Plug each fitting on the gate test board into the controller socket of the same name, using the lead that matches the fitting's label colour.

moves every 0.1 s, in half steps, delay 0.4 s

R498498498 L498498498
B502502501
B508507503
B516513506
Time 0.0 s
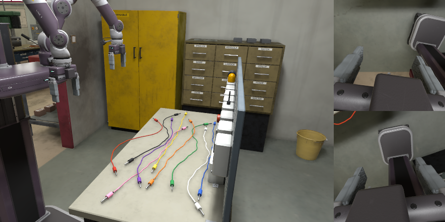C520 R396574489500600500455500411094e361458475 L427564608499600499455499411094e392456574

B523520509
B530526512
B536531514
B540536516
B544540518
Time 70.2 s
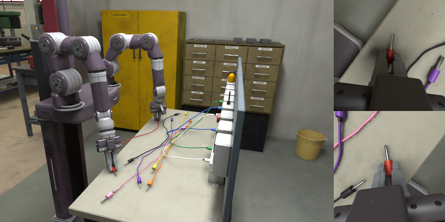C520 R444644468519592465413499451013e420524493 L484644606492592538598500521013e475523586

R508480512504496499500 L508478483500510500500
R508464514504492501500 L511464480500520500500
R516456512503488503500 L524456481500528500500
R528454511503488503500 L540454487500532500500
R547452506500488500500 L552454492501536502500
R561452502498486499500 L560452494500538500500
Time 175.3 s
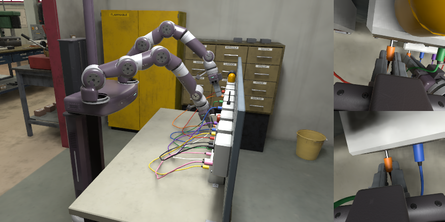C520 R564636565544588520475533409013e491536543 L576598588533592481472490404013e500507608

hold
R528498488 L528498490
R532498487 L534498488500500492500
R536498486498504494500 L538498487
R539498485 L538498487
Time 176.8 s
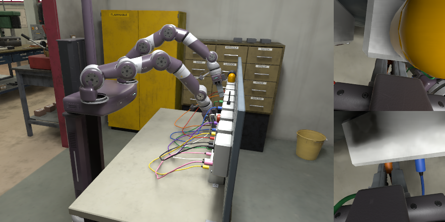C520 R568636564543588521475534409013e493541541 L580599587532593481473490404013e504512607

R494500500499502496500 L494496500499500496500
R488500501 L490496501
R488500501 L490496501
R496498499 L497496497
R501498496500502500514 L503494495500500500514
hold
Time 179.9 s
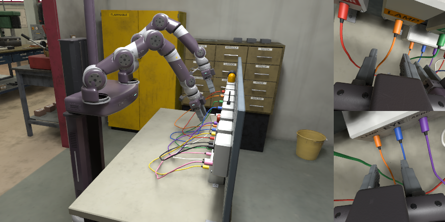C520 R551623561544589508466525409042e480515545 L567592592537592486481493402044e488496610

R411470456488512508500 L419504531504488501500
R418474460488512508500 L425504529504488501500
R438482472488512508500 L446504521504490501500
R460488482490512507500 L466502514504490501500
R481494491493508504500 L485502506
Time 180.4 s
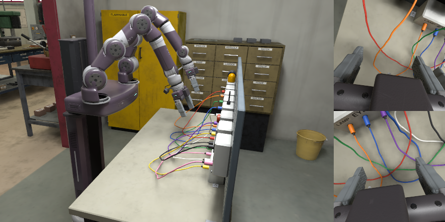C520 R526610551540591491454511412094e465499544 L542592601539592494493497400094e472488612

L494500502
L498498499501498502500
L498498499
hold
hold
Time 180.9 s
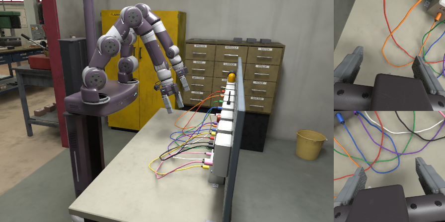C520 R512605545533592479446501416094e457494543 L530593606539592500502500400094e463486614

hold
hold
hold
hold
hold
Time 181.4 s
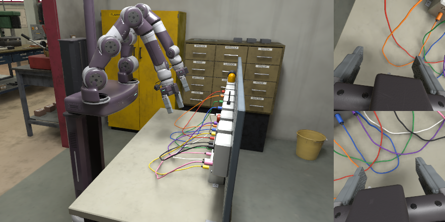C520 R512606545533592479445500416094e457494543 L530593606539592501502500400094e463486614

hold
hold
hold
hold
hold
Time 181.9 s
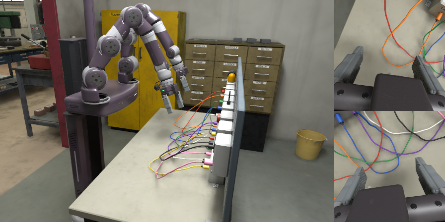C520 R512606545533592479445500416094e457494543 L530593606539592501502500400094e463486614

done
